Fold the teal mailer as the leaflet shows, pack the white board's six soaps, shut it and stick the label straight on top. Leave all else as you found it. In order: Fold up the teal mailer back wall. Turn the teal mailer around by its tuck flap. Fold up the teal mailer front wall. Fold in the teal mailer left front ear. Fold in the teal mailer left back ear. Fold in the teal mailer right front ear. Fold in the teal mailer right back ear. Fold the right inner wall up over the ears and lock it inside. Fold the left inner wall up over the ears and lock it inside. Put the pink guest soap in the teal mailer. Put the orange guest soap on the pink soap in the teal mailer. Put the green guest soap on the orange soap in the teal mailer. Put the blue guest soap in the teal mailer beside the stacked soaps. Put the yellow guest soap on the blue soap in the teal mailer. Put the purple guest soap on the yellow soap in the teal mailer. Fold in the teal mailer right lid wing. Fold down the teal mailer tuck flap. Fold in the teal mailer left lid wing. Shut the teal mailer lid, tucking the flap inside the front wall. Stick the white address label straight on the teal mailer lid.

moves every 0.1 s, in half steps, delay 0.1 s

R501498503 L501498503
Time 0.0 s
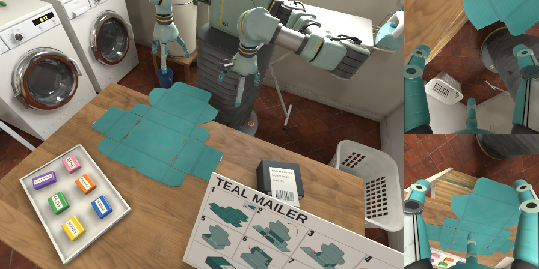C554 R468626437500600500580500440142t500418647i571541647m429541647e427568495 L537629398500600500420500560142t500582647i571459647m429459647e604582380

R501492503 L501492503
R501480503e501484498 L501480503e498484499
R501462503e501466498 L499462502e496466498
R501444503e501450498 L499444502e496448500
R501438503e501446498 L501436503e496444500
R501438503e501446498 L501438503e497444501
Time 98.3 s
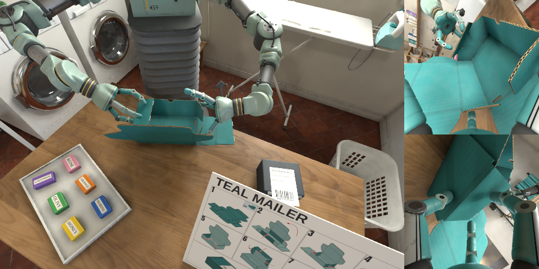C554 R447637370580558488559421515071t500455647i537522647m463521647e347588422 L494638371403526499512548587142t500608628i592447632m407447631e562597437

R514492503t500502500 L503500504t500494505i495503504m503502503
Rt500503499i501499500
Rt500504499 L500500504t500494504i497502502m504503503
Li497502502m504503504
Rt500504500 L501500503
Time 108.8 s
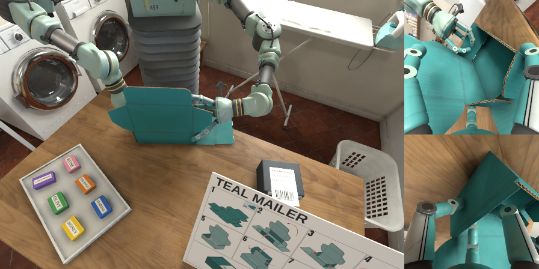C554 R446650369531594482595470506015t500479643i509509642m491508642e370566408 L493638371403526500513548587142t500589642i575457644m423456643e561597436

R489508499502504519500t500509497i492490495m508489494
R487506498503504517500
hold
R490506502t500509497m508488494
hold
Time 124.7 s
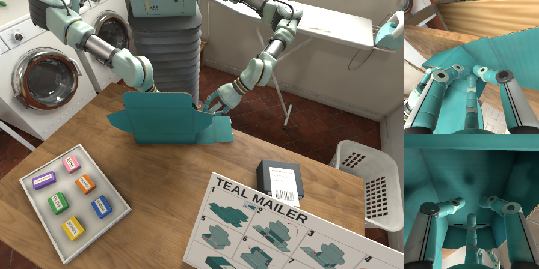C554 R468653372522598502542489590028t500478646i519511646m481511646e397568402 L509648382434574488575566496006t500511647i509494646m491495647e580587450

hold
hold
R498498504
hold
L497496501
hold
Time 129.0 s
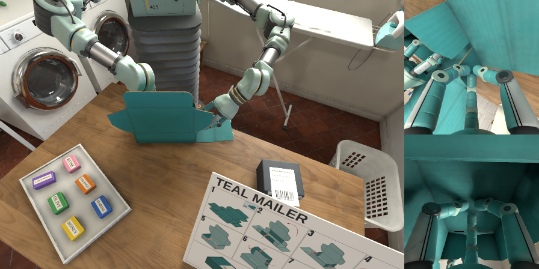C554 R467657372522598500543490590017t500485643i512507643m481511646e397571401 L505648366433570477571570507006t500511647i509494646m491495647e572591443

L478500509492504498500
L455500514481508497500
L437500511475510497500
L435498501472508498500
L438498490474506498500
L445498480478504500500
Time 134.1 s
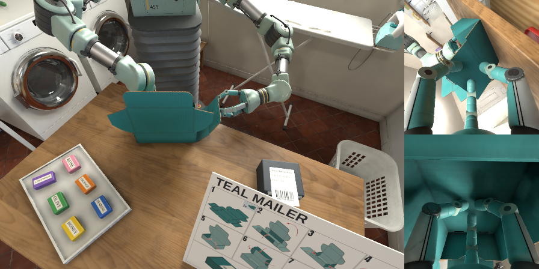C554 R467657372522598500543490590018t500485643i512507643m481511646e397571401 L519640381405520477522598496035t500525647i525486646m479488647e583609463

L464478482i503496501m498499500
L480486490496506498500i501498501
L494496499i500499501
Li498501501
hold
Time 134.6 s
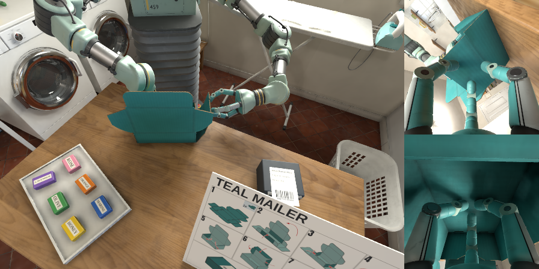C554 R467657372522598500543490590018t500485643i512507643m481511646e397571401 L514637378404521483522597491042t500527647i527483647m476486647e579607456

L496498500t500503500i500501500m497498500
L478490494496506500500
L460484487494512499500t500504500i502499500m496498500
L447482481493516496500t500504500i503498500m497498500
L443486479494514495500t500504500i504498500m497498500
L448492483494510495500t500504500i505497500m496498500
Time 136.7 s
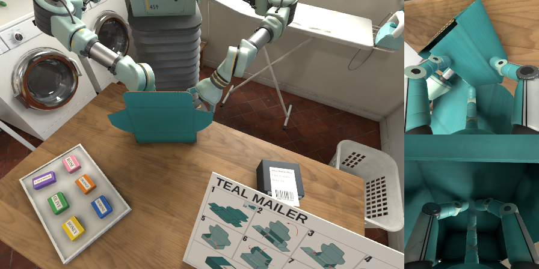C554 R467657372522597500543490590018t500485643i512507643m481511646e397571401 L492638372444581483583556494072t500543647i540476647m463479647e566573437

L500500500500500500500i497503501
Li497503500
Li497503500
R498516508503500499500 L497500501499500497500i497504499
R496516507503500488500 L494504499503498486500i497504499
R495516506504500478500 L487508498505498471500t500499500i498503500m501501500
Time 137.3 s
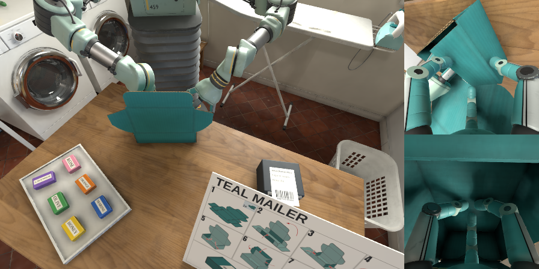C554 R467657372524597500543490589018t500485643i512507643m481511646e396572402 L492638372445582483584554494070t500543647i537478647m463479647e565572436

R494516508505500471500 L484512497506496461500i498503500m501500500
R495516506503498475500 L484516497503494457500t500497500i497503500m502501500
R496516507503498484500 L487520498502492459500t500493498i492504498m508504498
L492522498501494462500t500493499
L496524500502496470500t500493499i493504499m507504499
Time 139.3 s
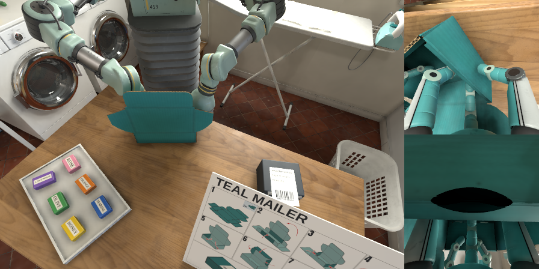C554 R467657372539592500541482589018t500485643i512507643m481511646e386577403 L495650370474595484597526499018t500520643i512488642m488490642e553567429

L507508499503498488500
L510508498503498488500t500486494i490512493m512515490
L510508498503498490500t500485494i490513493m514517489
Lt500484493i490514492m514518488
hold
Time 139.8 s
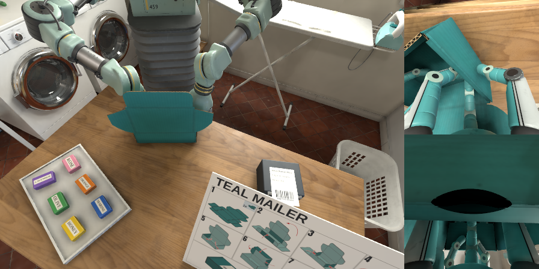C554 R467657372539592500541482590017t500485643i512507643m481511646e386577403 L496650370483597485598518501015t500518644i507489641m491489642e548564427

Lt500484492i491514493m513519488
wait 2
L509504500501500507500t500479489i488516490m517522484
L512500499499500515500t500478488i488516489m517523483
L512498499500500522500t500477488i487517489m519524482
L512496499498500521500t500477487
L511494501499500520500m518524481
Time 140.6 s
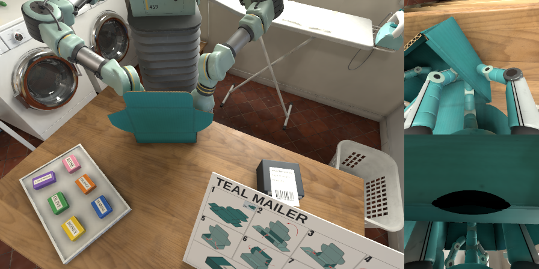C554 R467657372539592501541482590017t500486643i512507643m481511646e386577403 L496650370474596485597526501013t500518644i505489642m492490642e554567429

L508494502499500515500t499478488i489516489
L506494501499500511500
Lm517525480
hold
Li490515490
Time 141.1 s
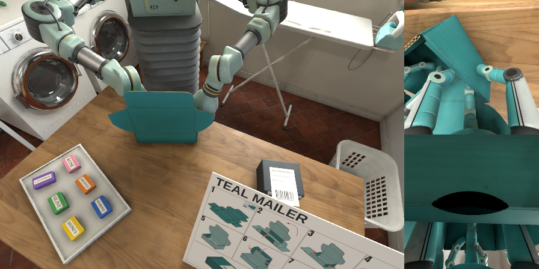C554 R467657372539592501541482590017t500486643i512508643m481511646e386577403 L497650370467593485594533501012t500518644i506490642m492490643e557570431

hold
Lt499478488m516526479
hold
L504494502500500500500t500483491i493511493m516519484
L498492504503502490500t500494498i498504498m505507496
L493494505503504479500t500501500i501500500m499500500
L489498504504504473500t500502500i502499500m498499500
L489508504502500472500t500503499i503499500m497499500
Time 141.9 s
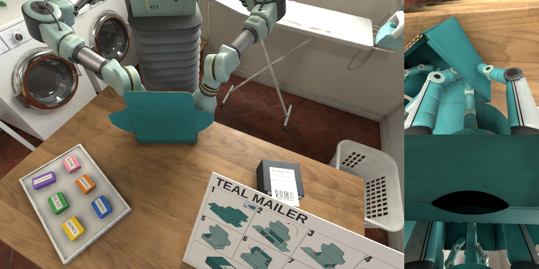C554 R467657372539592501541482590017t500486643i512508643m481511646e386577403 L496649370477596487597524500017t500521645i506488642m491489643e551566428

L490518502502498474500t500501499m498499500
L492524503501498476500
L495524502501498480500i503500501m499500500
L496522503500498487500t500505502i507505504m491501503
L501516503i506505504
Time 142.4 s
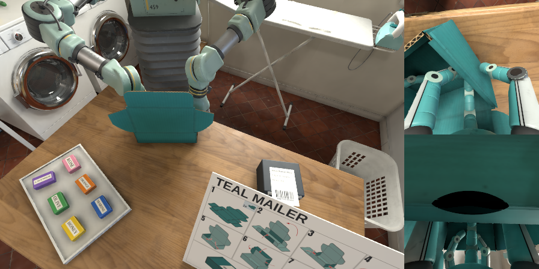C554 R467657372539592500541482590017t500486643i512508643m481511646e386577403 L495653370493599488600507501023t500525645i510487643m488488644e541564425

L506508501500500496500m493501503
L513502502i501506502
L517498502i500507501
L517498502i499508500m498501500
L517498502i498509499
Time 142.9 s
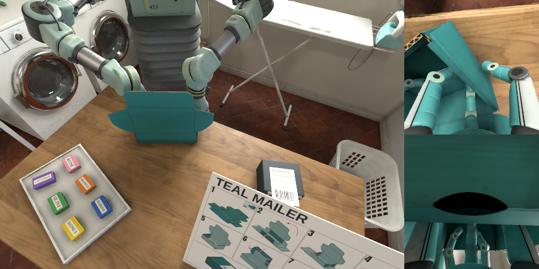C554 R467657372540592500540482590017t500486643i512508643m481511646e386577403 L495654370495599488600505501031t500528646i511485647m481486647e541564425

L515498501i497511499
Lm499503500
Li496512499
Li495513498
Li495514498
Li494514497
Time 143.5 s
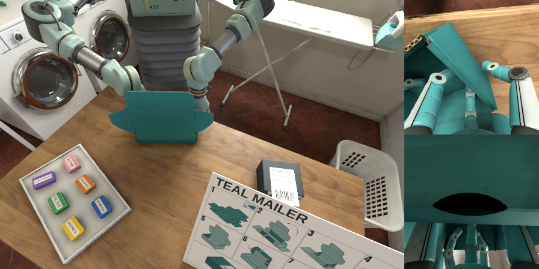C554 R467657372540592500540482590017t500486643i512508643m481511646e386577403 L496653370495599488600506501032t500528646i510484650m480485647e542563425

Lt500491497i486519489m512510494
Lt500481492i475525478m524517485
Lt500475488i467529468m532521477
Li474526473m524519481
Lt500479489i476524475m522517483
Lt500482491i476518477
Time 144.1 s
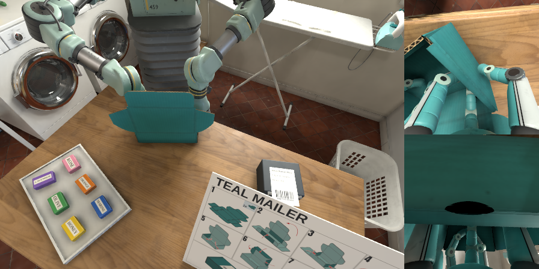C554 R468657372540592501540482590017t500486643i512509643m481511646e386577403 L497654370495599488600505501004t500517642i500497643m490497641e542564425

Lt500484492
L504498500499498497500
L504500502499498493500t500483491i475517477m522510485
L502502501500500487500
L502504501501500485500
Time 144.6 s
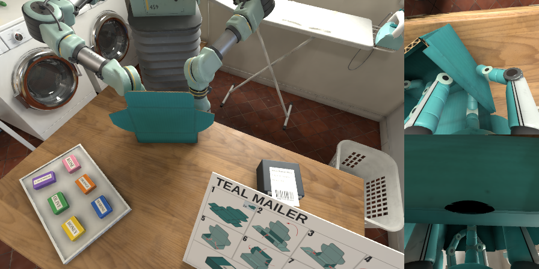C554 R467657372540592501540482590017t500486643i512509643m481511646e386577403 L497654370498599487600503501004t500517643i500497643m490497641e540563424

L500506500501500485500m523511484
L502506501500498487500
L503508499499500488500
hold
L504506500t500482490
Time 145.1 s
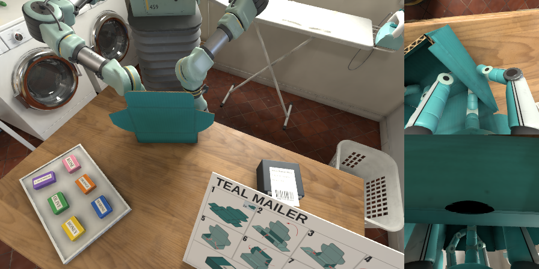C554 R467657372540592500540482590017t500486643i512508643m481511646e386577403 L497654370508599487600492501004t500517643i500497643m490497641e534561423

L504506500501498498500i475517476
hold
hold
R496498505502500501500
R499476502500500500500
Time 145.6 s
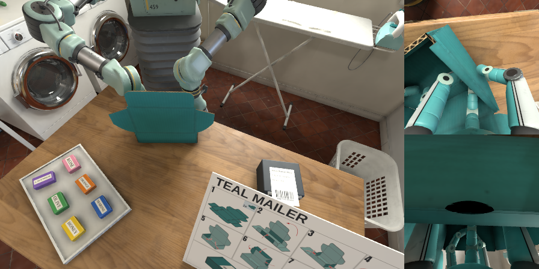C554 R467657372540592501540482590017t500486643i512508644m481511646e386577403 L497654370509599487600492501004t500517643i500497643m490497641e534561423

R504444502
R505418504499500502500
R480408514500502509500t500494501i505503501m496502501 L501502503500500500500
R448412524501504516500t500487501i512507501m489506501 L496498503
R414426531501504521500t500483500i516509500m485508500e451420523
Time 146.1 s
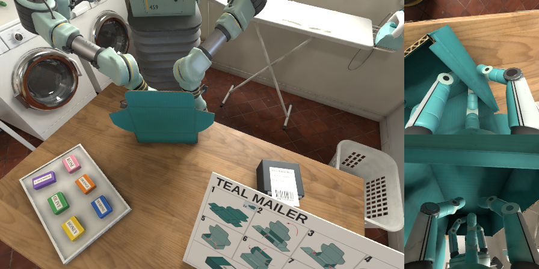C554 R465644373537593500542483589031t500476647i520512647m480512646e383566404 L497654370509599487600491501004t500517643i500497643m490497641e534561423

R392442539501504521500m487507500
R377458542501502521500t500493499 L498498504499500502500
R373468545501502521500
R372480544501502521500t500499500 L499492502
R373490545501504521500 L501484503
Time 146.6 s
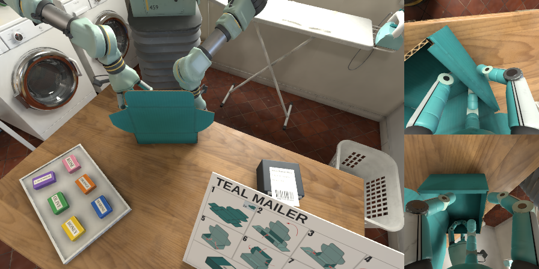C554 R441633381523597500546490588063t500460646i534520647m465520647e365553413 L496654370508599487600492501004t500517643i500498644m490497642e534561423

R374504543500504522500 L501474503
R379514543501504525500 L501468503
R398532539500504527500e457514524 L501464503
R424542532501504525500 L501462503i475517476
R457534519500502518500 L501464503e490476502
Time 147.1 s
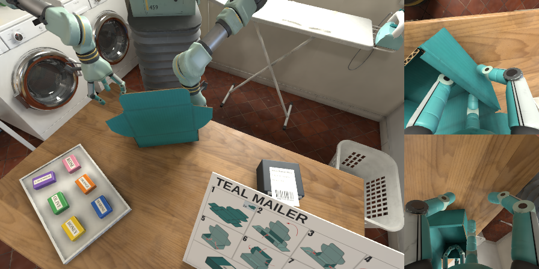C554 R414636391506600500550498587064t500460647i535520647m465520647e352553422 L496649370508599487600492501004t500517643i499498644m490498642e535557424

R482516509 L501470503m524510483e492480503
L503480504e494492499
L503488504
hold
hold
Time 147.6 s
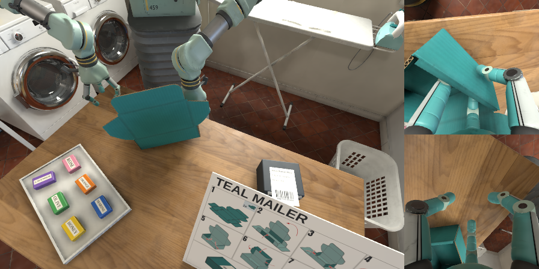C554 R410640392500600500551500586064t500460647i535520647m465520647e352553421 L496644370508599487600492501004t500517643i499497644m489498642e534554425

hold
hold
hold
L503498504
L505498504
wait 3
L501494503499500515500
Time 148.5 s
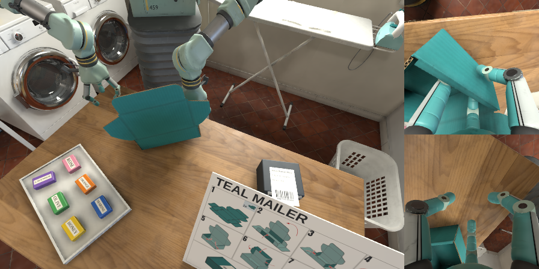C554 R410640392500600500551500586064t500460647i535520647m465520647e352553421 L496644370508599487600492501004t500517643i499497644m489498642e535554425

L503494504498500530500
L505492503499500544500
L509492504500500547500i475518475
L508490502498500546500
L507490504499500542500
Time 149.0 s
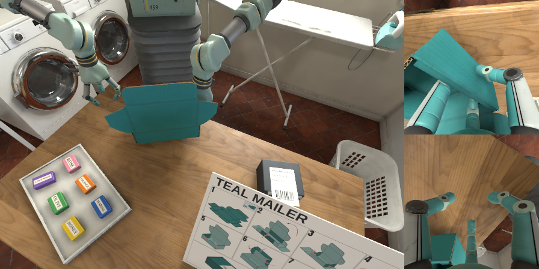C554 R410640392500600500551500586064t500460647i535520647m465520647e352553421 L496643370481597487598520501005t500517643i499497644m489498642e550560429

L504490502499500535500t500482491
L504492502499500529500
L504494502498500517500
hold
L501496503498500504500
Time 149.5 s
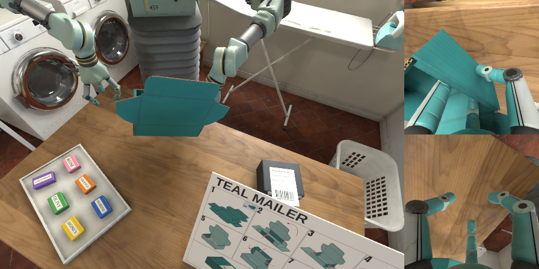C554 R410640392500600500551500586064t500460647i535520647m465520647e352553421 L497642370463592487593538501005t500517643i499497644m489498642e559566433

hold
hold
B499499501
B494493507
B485482518
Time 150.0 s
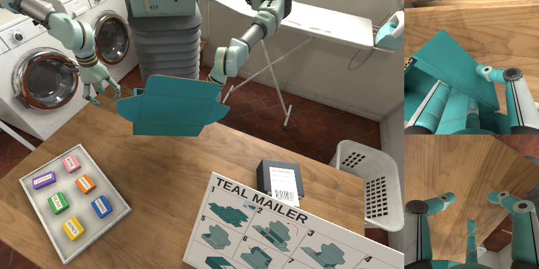C554 R410640392500600500550500586064t500460647i535520647m465520647e352553421 L497642370462592487592538501005t500517643i499497644m489498642e559567433

B475470530
B468462538
B465458541
Lt500483491i475518474 B466459540
B471466534
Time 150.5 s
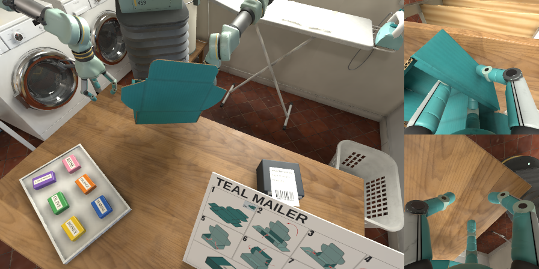C554 R404639399500600499540501592064t500460647i535520647m465520647e344553421 L493641388464592482592538512005t500517643i499497644m489498642e550566454

B480476524
B490488512
B495492508
B493485513
L497494505500500500500 B487472524
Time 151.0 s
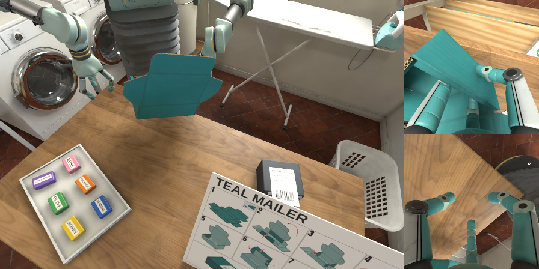C554 R403640400499600500533500595064t500460647i535520647m465520647e339553418 L492643396465591480590539520005t500517643i499497644m489498642e539567470

B481460533
B477450541
B474444546
L500500500 B474442548
B475443547
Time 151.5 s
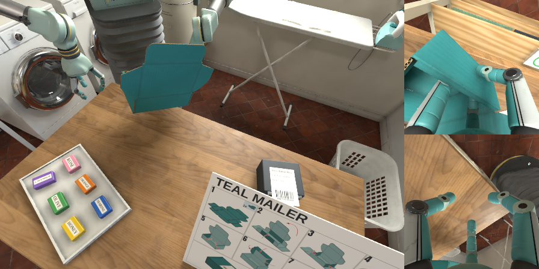C554 R392640401500600500520500598064t500460647i535520647m465520647e329553411 L481641408469592475587538531005t500517643i499497644m489498642e523566484

B477447544
B479454539
B483465530
B489477520
B495489509
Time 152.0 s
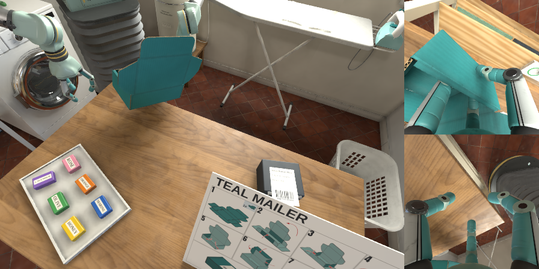C554 R384640398500600500506500600064t500460647i535520647m465520647e320553398 L471642417473592471582538543005t500517643i499497644m489498642e501567501

B498492507
B498485512
B497471522
B496459531
B494450538
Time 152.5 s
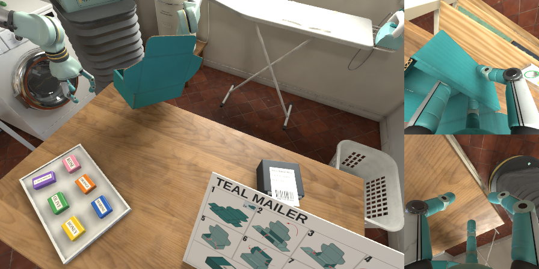C554 R384640394499600499499501600064t500460647i535520647m465520647e317553389 L469642419474591469578539548005t500517643i499497644m489498642e490566504

L488494497 B494444543
B494440546
B494440547
B494443545
B495449540
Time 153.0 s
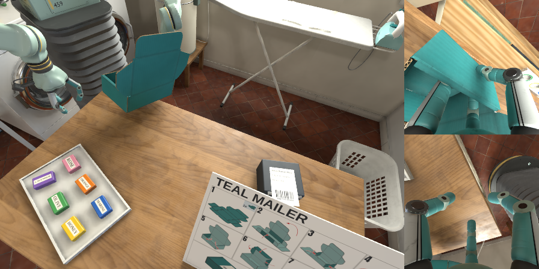C554 R378640380500600500483500599064t500460647i535520647m465520647e315553365 L458642419480592466570538561005t500517643i499497644m489498642e466567507

B496458533
B496468524
B497480515
B499491507
Lt500483492 B501493506
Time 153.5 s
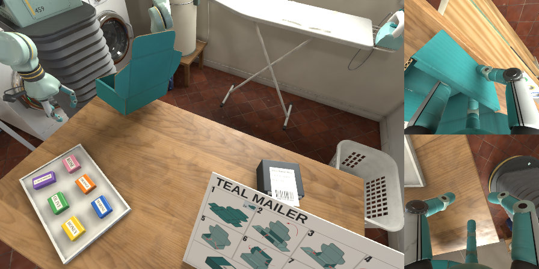C554 R377640373500600500475500597064t500460647i535520647m465520647e316553354 L453642418483592464565538566005t500517643i499497644m489498642e455567507

B501486511
B502475520
B503465527
Lt500483491 B504456533
B504449538
